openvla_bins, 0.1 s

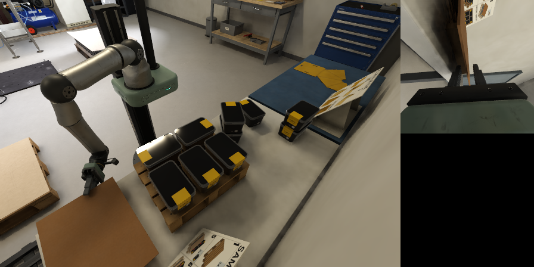R -459 251 736, 17 72 -68, 0 -69 -73, 28. Base. Camera 1484, 0 -69 -73

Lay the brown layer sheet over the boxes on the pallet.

128 128 128 128 128 128 37 128 128 128
